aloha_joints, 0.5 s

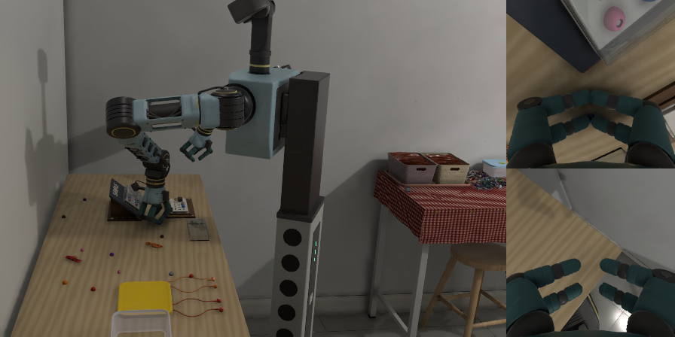R joints 54 89 -84 126 -136 58 -12, 412 -392 83, 39 -17 -91, -42 -91 0, 21, tips 19 -19 109, 19 18 109, -19 18 109, -19 -18 109. L joints 86 26 -127 111 -111 55 -9, 348 86 -4, 1 0 -100, -20 -98 0, 0, tips 19 6 109, 19 -7 109, -19 -9 108, -19 9 108. Torso joints 741. Base. Camera -456 1812 765, 26 -92 -29, -96 -29 6
[1.508, 0.448, -2.219, 1.933, -1.929, 0.968, -0.154, 0.00, 0.019, 0.006, 0.109, 0.019, -0.007, 0.109, -0.019, -0.009, 0.108, -0.019, 0.009, 0.108, 0.943, 1.560, -1.461, 2.196, -2.368, 1.016, -0.212, 0.19, 0.019, -0.019, 0.109, 0.019, 0.018, 0.109, -0.019, 0.018, 0.109, -0.019, -0.018, 0.109, 0.741, 0.000, 0.000, 0.000]

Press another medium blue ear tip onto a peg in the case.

[1.502, 0.437, -2.213, 1.897, -1.916, 0.965, -0.177, 0.00, 0.019, 0.005, 0.108, 0.019, -0.005, 0.107, -0.019, -0.008, 0.108, -0.019, 0.008, 0.108, 0.944, 1.559, -1.460, 2.195, -2.367, 1.017, -0.212, 0.19, 0.019, -0.019, 0.109, 0.019, 0.019, 0.109, -0.019, 0.018, 0.109, -0.019, -0.019, 0.109, 0.740, 0.000, 0.000, 0.000]
